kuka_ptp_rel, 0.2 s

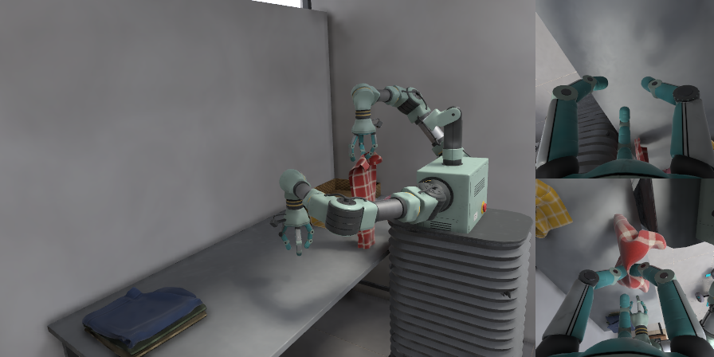R joints 144 5 -98 83 -75 116 87, 345 47 1182, 0 0 -100, -66 75 0, 34, tips 0 -5 144, 10 8 146, -50 29 147. L joints 117 77 -106 107 -122 121 0, 400 453 929, 0 -1 -100, 98 20 0, 55, tips 0 35 147, 31 -18 146, -31 -18 146. Torso joints 254. Base. Camera -368 1459 1492, 64 -73 -24, -76 -64 -8

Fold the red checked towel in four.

R: PTP_REL {A1 -0.13, A2 0.12, A3 -0.24, A4 0.59, A5 0.43, A6 -0.77, A7 4.21}
R: GRIP(19.8)
L: GRIP(55.0)
